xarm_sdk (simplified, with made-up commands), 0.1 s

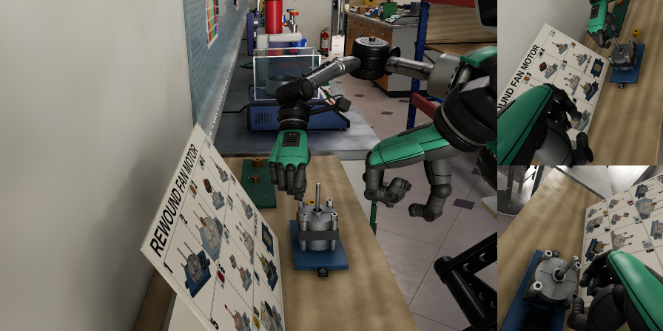R 495 -28 957, -7 6 -100, 22 97 4, 8, tips 17 31 106, 18 63 108, 6 43 74, -10 40 66, -22 39 60. L 402 285 1091, 2 -1 -100, -71 71 -2, 8, tips 17 -30 106, 18 -64 108, 6 -43 75, -10 -40 66, -22 -39 60. Base. Camera 573 762 1363, 3 -92 -39, -100 -2 -3
right.set_servo_cartesian([495.4, -28.0, 957.2, 177.5, -4.9, 167.3])
right.set_gripper_position(67)
right.move_thumb(17.4, 30.7, 106.2)
right.move_index(17.8, 63.1, 107.6)
right.move_middle(6.4, 43.3, 74.3)
right.move_ring(-9.7, 40.1, 66.3)
right.move_little(-21.6, 39.1, 59.9)
left.set_servo_cartesian([402.4, 284.6, 1091.4, -179.0, 0.5, -134.9])
left.set_gripper_position(74)
left.move_thumb(17.2, -30.3, 106.4)
left.move_index(17.7, -63.8, 107.5)
left.move_middle(6.2, -43.5, 74.6)
left.move_ring(-10.0, -40.2, 66.0)
left.move_little(-21.5, -39.0, 60.0)
base.move(0.0, 0.0, 0.0)

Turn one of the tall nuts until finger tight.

right.set_servo_cartesian([495.5, -27.9, 952.1, 177.5, -4.8, 167.4])
right.set_gripper_position(73)
right.move_thumb(17.1, 30.5, 106.0)
right.move_index(17.5, 63.6, 107.9)
right.move_middle(6.3, 43.4, 74.7)
right.move_ring(-9.7, 40.1, 65.9)
right.move_little(-20.9, 39.1, 59.9)
left.set_servo_cartesian([402.4, 284.5, 1091.6, -179.0, 0.5, -134.9])
left.set_gripper_position(78)
left.move_thumb(17.2, -30.2, 106.4)
left.move_index(17.7, -63.4, 107.7)
left.move_middle(6.9, -43.5, 74.5)
left.move_ring(-9.3, -40.3, 66.1)
left.move_little(-21.3, -38.9, 60.2)
base.move(0.1, 0.1, 0.0)
